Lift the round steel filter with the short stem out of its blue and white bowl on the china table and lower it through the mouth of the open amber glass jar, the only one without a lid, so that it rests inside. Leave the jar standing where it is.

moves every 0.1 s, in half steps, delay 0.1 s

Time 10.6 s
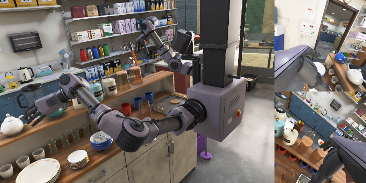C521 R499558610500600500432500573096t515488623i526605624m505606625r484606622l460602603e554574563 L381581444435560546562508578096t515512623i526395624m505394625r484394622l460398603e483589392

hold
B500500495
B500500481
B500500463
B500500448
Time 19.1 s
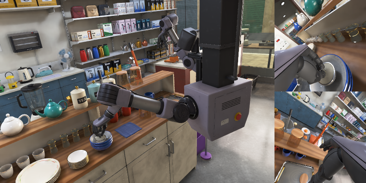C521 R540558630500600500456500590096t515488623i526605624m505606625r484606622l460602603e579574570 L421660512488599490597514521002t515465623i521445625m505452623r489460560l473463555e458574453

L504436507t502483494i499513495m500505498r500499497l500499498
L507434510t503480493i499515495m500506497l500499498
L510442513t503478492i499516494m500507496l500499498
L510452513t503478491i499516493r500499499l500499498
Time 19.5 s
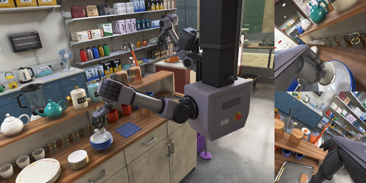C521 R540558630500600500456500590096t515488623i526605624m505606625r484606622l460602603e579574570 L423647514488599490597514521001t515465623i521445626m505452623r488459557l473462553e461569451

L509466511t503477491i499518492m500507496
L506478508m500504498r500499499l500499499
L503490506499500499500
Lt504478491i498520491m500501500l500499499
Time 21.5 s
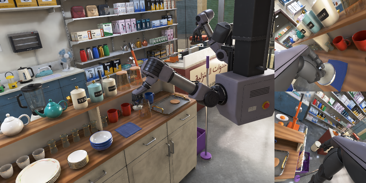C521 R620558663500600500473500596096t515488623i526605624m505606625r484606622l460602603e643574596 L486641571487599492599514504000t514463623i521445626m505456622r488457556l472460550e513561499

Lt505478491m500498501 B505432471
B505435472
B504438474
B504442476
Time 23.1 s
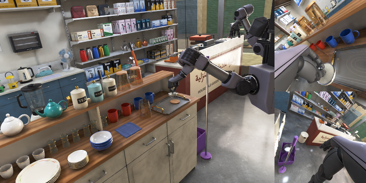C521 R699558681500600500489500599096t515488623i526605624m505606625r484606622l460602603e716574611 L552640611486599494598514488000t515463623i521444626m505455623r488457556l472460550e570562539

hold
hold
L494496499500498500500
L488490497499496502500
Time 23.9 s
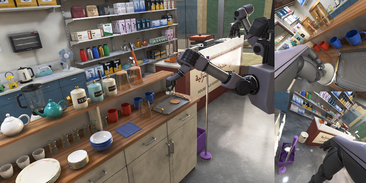C521 R699558681500600500489500599096t515488623i526605624m505606625r484606622l460602603e716574611 L546636610482598492598517493000t515463623i521444626m505455624r488457556l472460550e570563537

L420466482497482512500i498523489
L410470480496482514500
L404478479496482514500
L402482478497480516500
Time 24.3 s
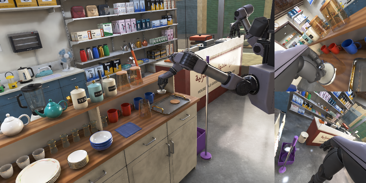C521 R700558681500600500489500599096t515488623i526605624m505606625r484606622l460602603e716574611 L528629606475596487597526505000t515463623i521444626m505455624r488457556l472460550e567566535

L404490479497480516500
L402496478495482515500
L409502482496484514500
L421506485497484512500t504479491
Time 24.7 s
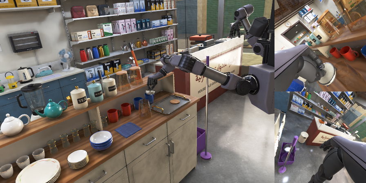C521 R699558681500600500489500599096t515488623i526605624m505606625r484606622l460602603e716574611 L507628601468593480592535517000t515463623i521444626m505455624r488457556l472460550e565571538

L435510487497486512500
L450510490498490510500
L466508493498494508500
L479504497500496504500
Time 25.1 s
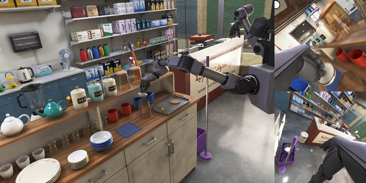C521 R699558681500600500489500599096t515488623i526605624m505606625r484606622l460602603e716574611 L494630598464590475588542525000t515463623i521444626m505455624r488457556l472460550e564573544

L491502500t504486495i499518492m500496502
hold
Li498519492
Lt504486495
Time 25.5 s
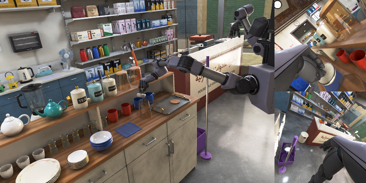C521 R699558681500600500489500599096t515488623i526605624m505606625r484606622l460602603e716574611 L492630598463590475587543526000t515463623i521444626m505454624r488457556l472460550e564573546

L499500502499500502500
L501502507
L507504514498500504500
L510508520494500508500
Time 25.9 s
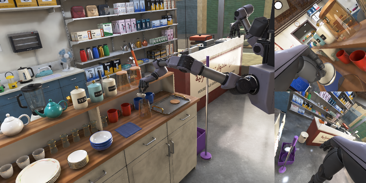C521 R699558681500600500489500599096t515488623i526605624m505606625r484606622l460602603e716574611 L492630599462589475586544526000t516463624i521444626m505454624r488457556l472460550e565573547

L515514525489500515500
L517522530486498520500
L518530533483498523500
L517536530483500523500
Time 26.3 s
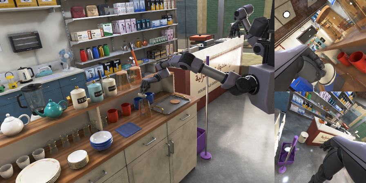C521 R699558681500600500489500599096t515488623i526605624m505606625r484606622l460602603e716574611 L495634604453582467580556522000t516463624i521444626m505454624r488457556l472460550e569572557

L514538522485500522500
L507538512491500514500
L504538506
L501532503499500502500
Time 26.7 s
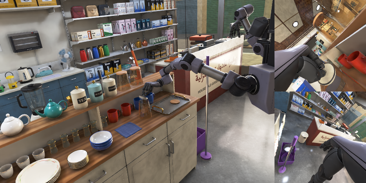C521 R700558681500600500489500599096t515488623i526605624m505606625r484606622l460602603e716574611 L497642608443572460572567517000t516463624i521444626m505454624r488457556l472460550e574577572

L500528500
L500524500t503486495
L500522500
L498518499501500498500
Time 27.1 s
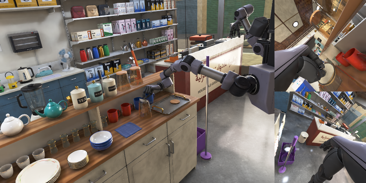C521 R699558681500600500489500599096t515488623i526605624m505606625r484606622l460602603e716574611 L497648608442571460572568517000t515463624i521444626m505454624r488457556l472460550e574580575

L498516499503500495500
L496510498507500490500
L495506497511500485500
L493504497515498478500
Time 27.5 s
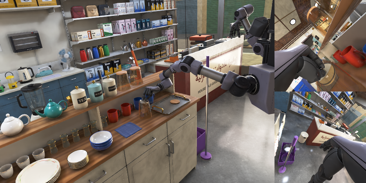C521 R700558681500600500489500599096t515488623i526605624m505606625r484606622l460602603e716574611 L496651608446575462575563519000t515464624i521444626m505454624r488457556l472460550e574582575

L491506496516498475500
L490510493520498472500
L489512490522498468500
L486514491521498470500t503485495i498520491m500498501
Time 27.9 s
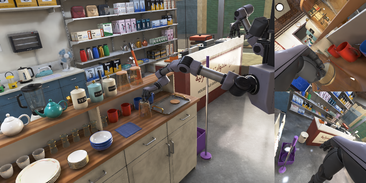C521 R700558681500600500489500599096t515488623i526605624m505606625r484606622l460602603e716574611 L495653607463589473585544528000t515464624i521444626m505454624r488457556l472460550e570580568

L486516491519500474500t503487495i498519491m500497501
L490516493515500476500
L493516492511498481500
L494514495508498488500
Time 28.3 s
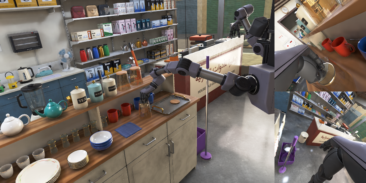C521 R699558681500600500489500599096t515488623i526605624m505606625r484606622l460602603e716574611 L493657606481597484592523533000t515464624i521445626m505454623r488457556l472460550e565581559

L495510496505500494500
L499506497
hold
hold
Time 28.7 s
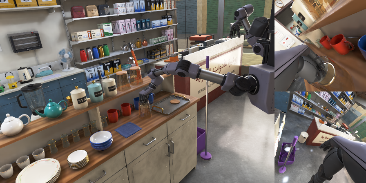C521 R699558681500600500489500599096t515488623i526605624m505606625r484606622l460602603e716574611 L493658605485598487592518534000t515464623i521445626m505454623r488457556l472460550e564583557

Lt502489497i499514495m500498502
Lt501496499i500505498m500499500
Lt500501500i500500499
Li500500499
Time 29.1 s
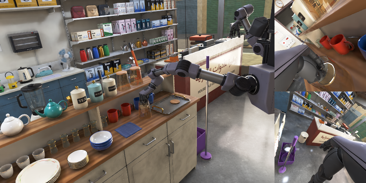C521 R699558681500600500489500599096t515488623i526605624m505606625r484606622l460602603e716574611 L493658605485598487592518534000t515464624i521444626m505454623r488457556l472460550e564583557

Lt500501500i500500499m500498500
Lt500502500
Lt500503500i500499500m500496501
Lt500504500m500496501
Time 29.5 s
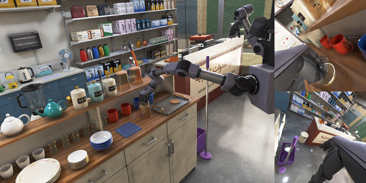C521 R699558681500600500489500599096t515488623i526605624m505606625r484606622l460602603e716574611 L493658605485598487592518534003t515465623i521441626m505453623r488457556l472460550e564583557

L500500500
L500492500t500503500
L502484501t500503500
L502472501
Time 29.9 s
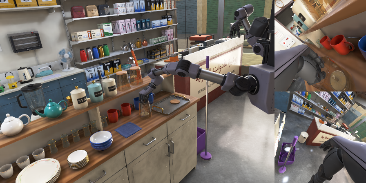C521 R699558681500600500489500599096t515488623i526605624m505606625r484606622l460602603e716574611 L493657605485598487592518533008t515468623i521441626m505450624r488457556l472460550e564583557

L500464500t500500501m500499500r500501502l500501501
L498464499t500498501i500499500m500494501r500501505l500501504
L500470500m500493501r500501505l501502507
L500482500t500497500i500500499m500494501r500501505l500502507
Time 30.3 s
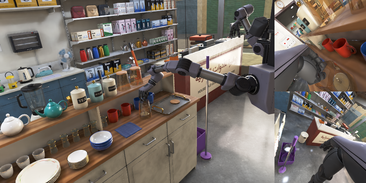C521 R699558681500600500489500599096t515488623i526605624m505606625r484606622l460602603e716574611 L493650605485598487592518534010t515468624i522441626m505446624r488458559l473461553e564580555

L500494500r500501505
Lt500498500r500501504
Lm500499500r500501503l500500501
Lt500502500i500497500m500496500r500501502l500500501
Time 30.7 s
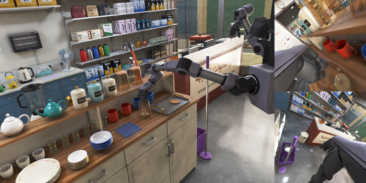C521 R699558681500600500489500599096t515488623i526605624m505606625r484606622l460602603e716574611 L493649605485598487592518533009t515466624i522441625m505442625r489459565l473463559e564579555

L500496500499500502500t500506500i501494500m500493500
L502492501497500505500t500509500i501491500m500490500
L506486501497500512500t500511500i501489500m500489500
L513482500494500517500t500512500i501489500m500489500
